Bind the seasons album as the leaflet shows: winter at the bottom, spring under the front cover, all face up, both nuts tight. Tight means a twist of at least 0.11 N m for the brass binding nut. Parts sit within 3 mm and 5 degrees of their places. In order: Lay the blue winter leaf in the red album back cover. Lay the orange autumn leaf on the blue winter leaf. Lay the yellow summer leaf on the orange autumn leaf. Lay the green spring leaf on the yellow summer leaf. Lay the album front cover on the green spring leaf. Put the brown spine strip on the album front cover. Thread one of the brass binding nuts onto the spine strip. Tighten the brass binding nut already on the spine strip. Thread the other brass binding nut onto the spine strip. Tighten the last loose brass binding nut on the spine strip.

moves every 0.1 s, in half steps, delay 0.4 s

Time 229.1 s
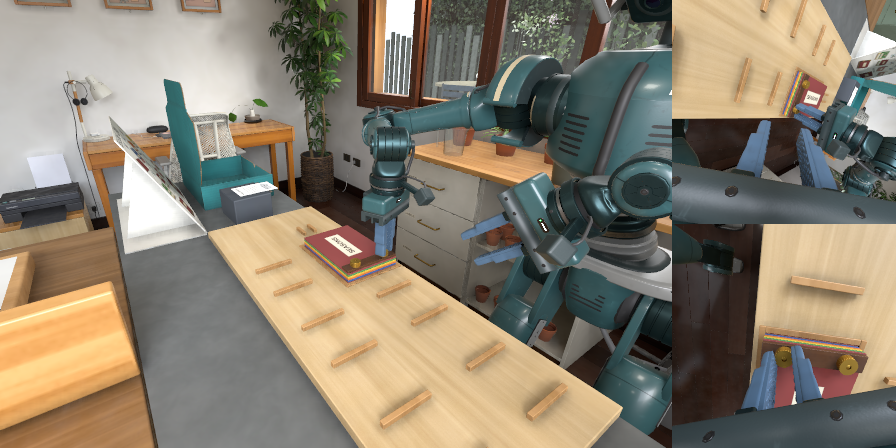C525 R524592411500600500427500432017e528543485 L548564365447564556456423546030e632548286

R503500503501610498500
R503500503501610498500
R503500503501610498500
R503500503501610498500
R506500502499612497500
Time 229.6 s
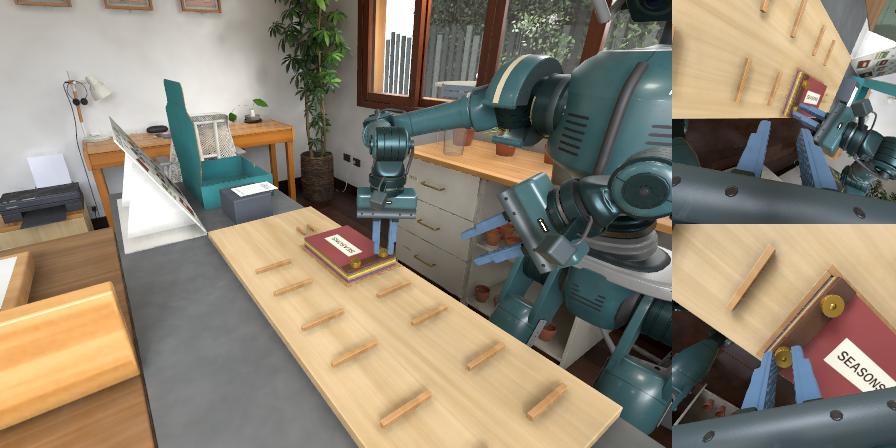C525 R523592411500600499404500527017e529544485 L548564365447564556456423546030e632548286

R506500502499612497500
R506500502499612497500
R506500502499610497500
R504500501499610497500
R504500500499612497500
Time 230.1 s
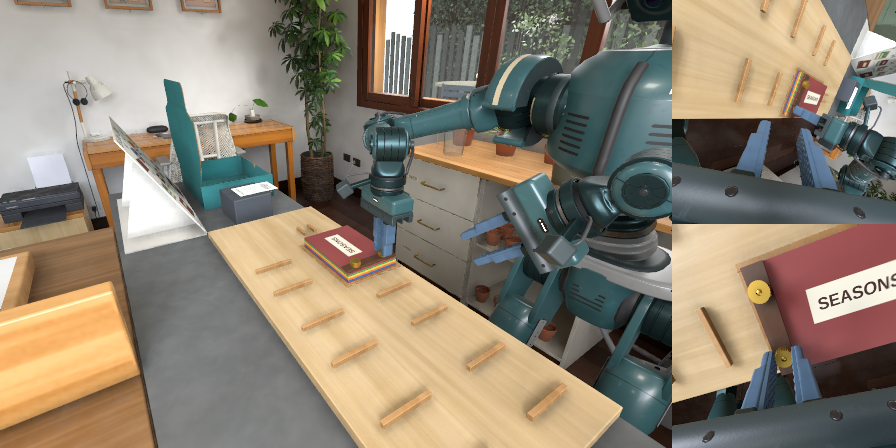C525 R523592411499600500473500596017e529546485 L548564365447564556456423546030e632548286

R504500500499610497500
R504500500498612499500e502506501
R504500500498608499500
R504500500499578497500
R504500500499536497500
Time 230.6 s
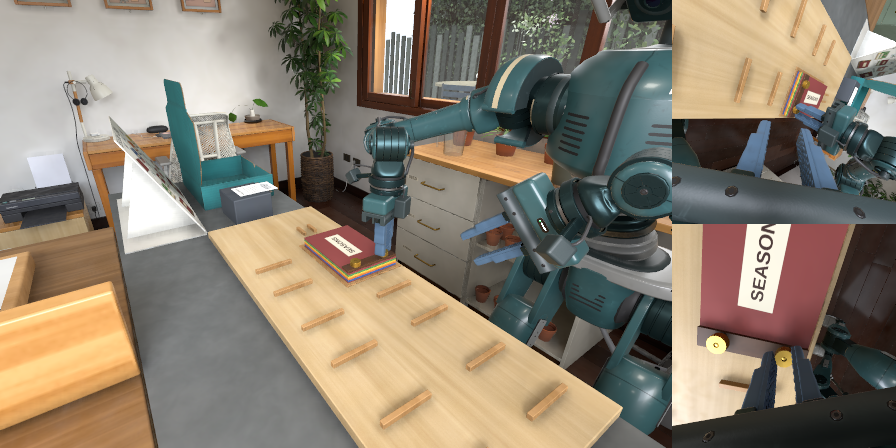C525 R523592411500600500560500580017e530549485 L548564366447564556456423546030e632548286

hold
hold
R500500500500500500500
hold
hold
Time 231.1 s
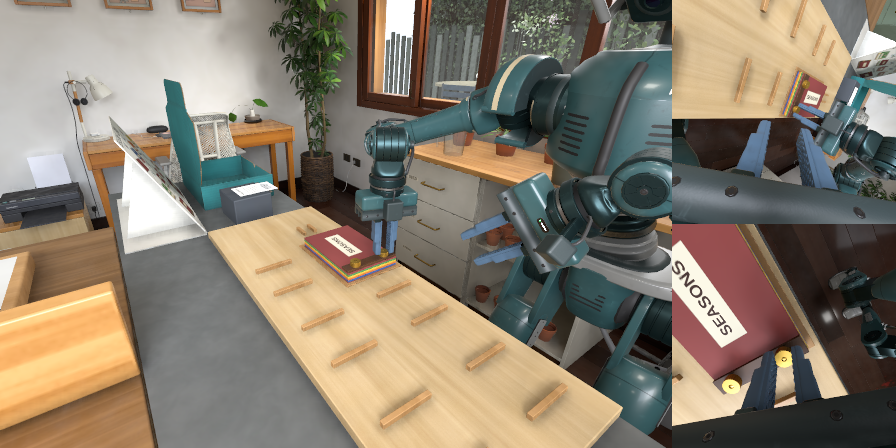C525 R523592411500600500597500526017e530550484 L548564366447564556456423546030e632548286

hold
R503500499500458500511
R503500499500416500500
R503500499500398500500
R500500500502398501500
R500500500502398501500
R500500500502398501500
R500500500500398500500
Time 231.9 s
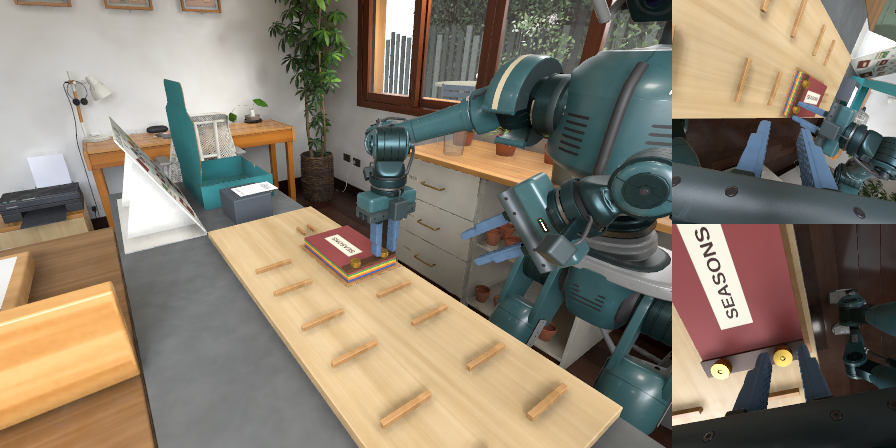C525 R524592411500600500573500568028e530549485 L548564366447564556456423546030e632548286

R500498500500398500500
R500500500500398500500
R500500500500398500500
R500500500499398502500
R500500500501398503500
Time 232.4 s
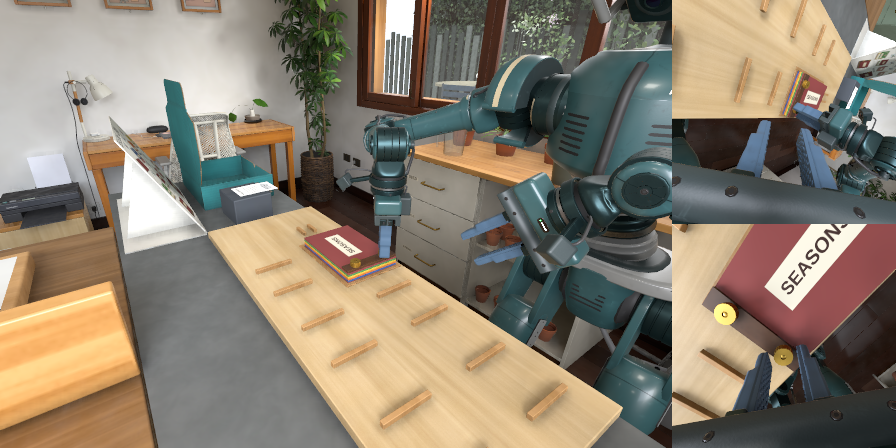C525 R524592411500600500489500599028e529547485 L548564366447564556456423546030e632548286

R500500500502398501500
R500500500500406500500
R500500500500440500500
R500500500500476500500
hold
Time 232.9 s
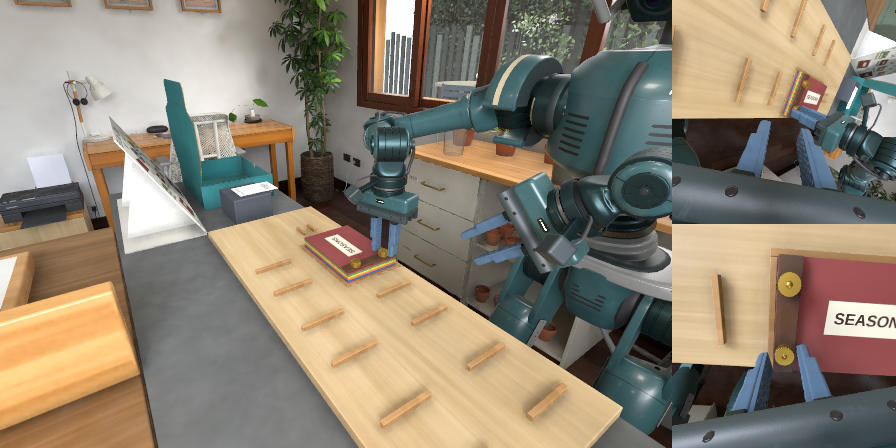C525 R524592411500600500413500549028e529545485 L548564366447564556456423546030e632548286

hold
R500500500500544500471
R500500500500584500500
R500500500500602500500e500500500
R502500501498602499500
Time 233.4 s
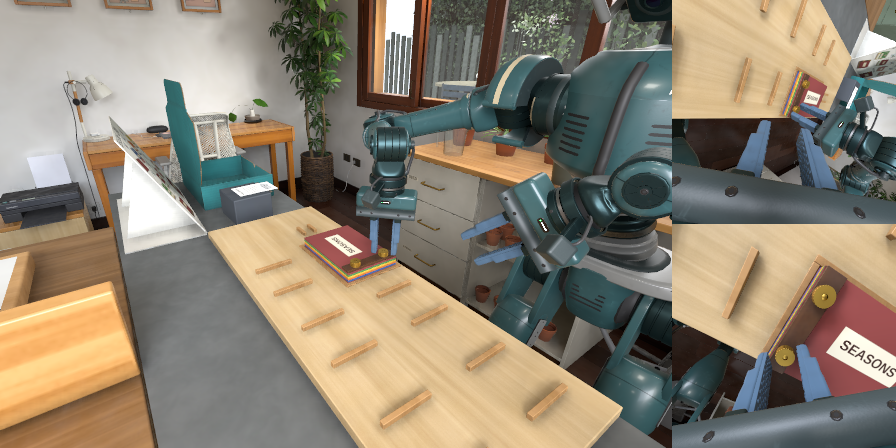C525 R524592411500600500403500524028e529545485 L548564366447564556456423546030e632548286

R502500501498604499500
R502500501498600499500
R502500501499576497500
R502500501501550498500
R502500501500538500500
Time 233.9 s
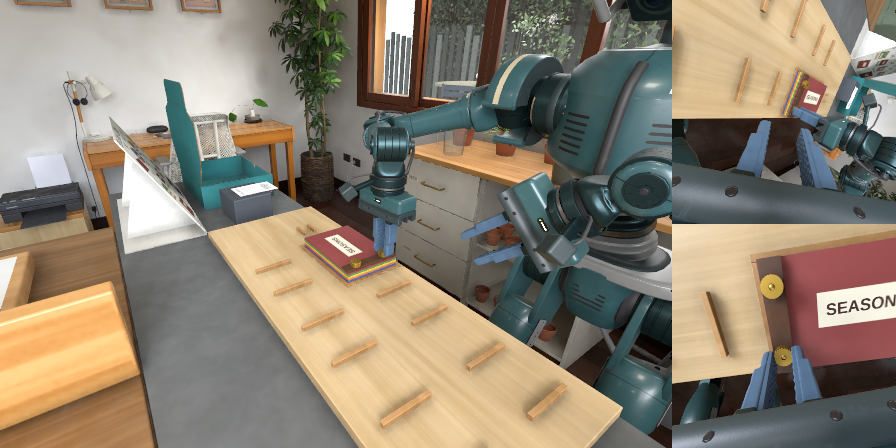C525 R524592411500600500447500585017e529545485 L548564365447564556456423546030e632548286

R500500500500488500500
hold
hold
hold
hold
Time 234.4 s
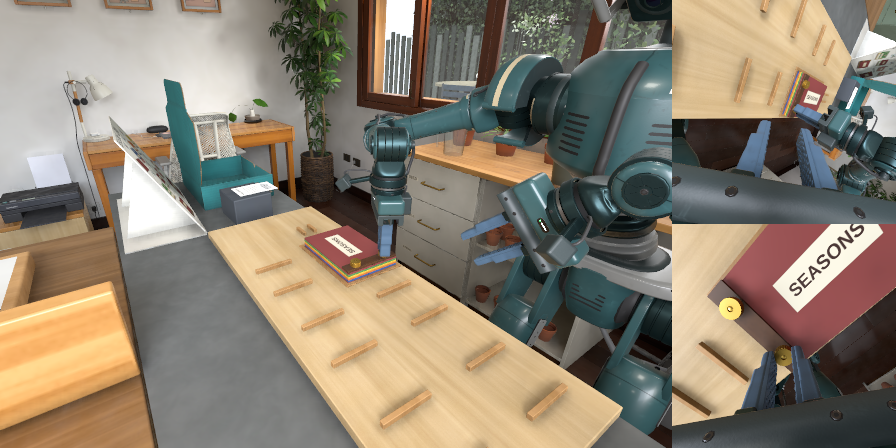C525 R524592411500600500497500600018e529547485 L548564365447564556456423546030e632548286

R500500500500498500532
hold
hold
hold
hold
hold
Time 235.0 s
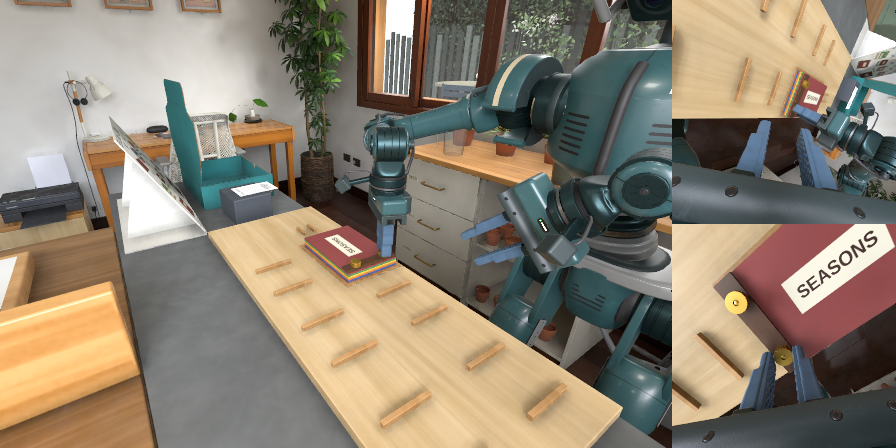C525 R524592411500600500485500599029e529547485 L548564366447564556456423546030e632548286

R500496500
R500490500
R499480502
R495470502496498500500
R487466506489492500500
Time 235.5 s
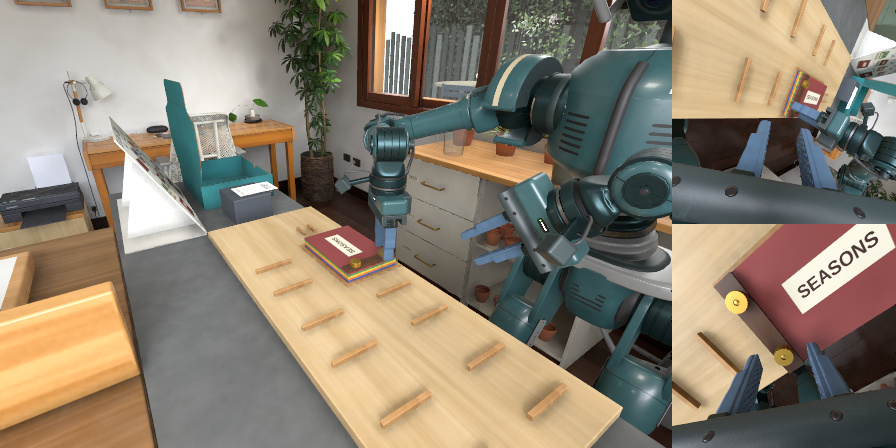C525 R524592411500600500485500599049e529547485 L548564366447564556456423546030e632548286

R478470513482486502500
R470474516476482501500
R466474517471480502500
R463474518471478504500
R462476520471478504500
